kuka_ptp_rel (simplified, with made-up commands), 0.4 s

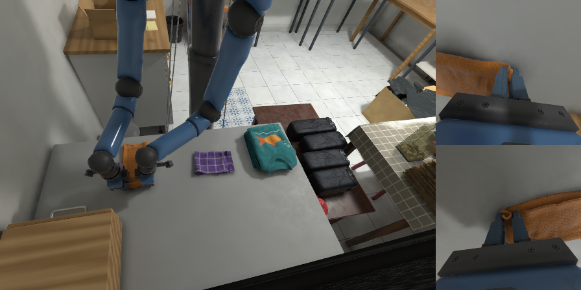R joints -17 31 56 5 -92 -107, 560 -45 17, -12 6 -99, -82 -56 7, 20. L joints -20 16 79 7 -91 -35, 511 32 17, 2 -14 -99, 82 57 -7, 11. Torso joints 703. Base. Camera 810 394 900, -57 -15 -81, -39 92 10

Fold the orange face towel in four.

R: PTP_REL {A1 0.23, A2 -1.05, A3 1.81, A4 -0.02, A5 -0.81, A6 -0.20}
R: GRIP(12.9)
L: PTP_REL {A1 -0.75, A2 -0.39, A3 0.61, A4 -0.26, A5 -0.21, A6 0.60}
L: GRIP(7.0)
